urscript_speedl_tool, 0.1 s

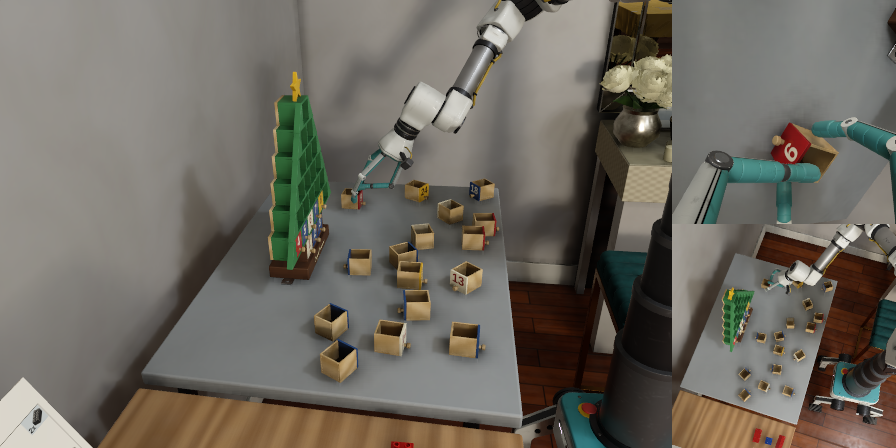R 43 627 1329, -48 87 13, -84 -50 22, 57, tips 0 30 179, 33 18 200, -33 19 199. Camera 653, -2 47 88, 100 5 0

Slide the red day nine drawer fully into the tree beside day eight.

speedl(in_tool([0.000, -0.001, 0.000, 0.00, 0.00, 0.00]), a=5)
rq_move(181)
set_thumb([0.000, 0.000, 0.000])
set_index([-0.060, -0.031, 0.011])
set_middle([0.063, -0.043, 0.011])
